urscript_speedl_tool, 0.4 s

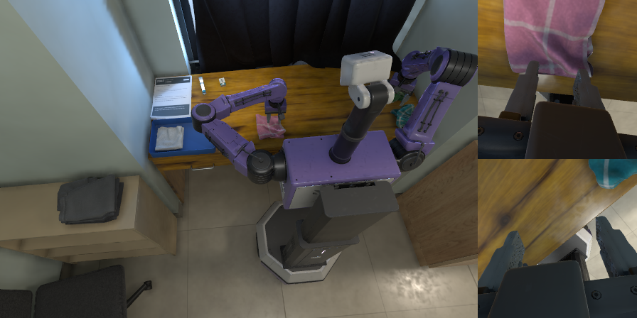R 660 1011 838, 1 100 0, 86 -1 -51, 84. L 122 1082 791, 0 100 0, 100 0 3, 42. Base. Camera 1179, -4 88 47, 100 4 0

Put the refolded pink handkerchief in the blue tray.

speedl(in_tool([0.000, 0.000, 0.000, 0.00, 0.00, 0.00]), a=5) # right
rq_move(28) # right
speedl(in_tool([0.021, -0.086, 0.038, 0.00, -0.01, -0.05]), a=5) # left
rq_move(142) # left
set_base([0.000, 0.000, 0.000])
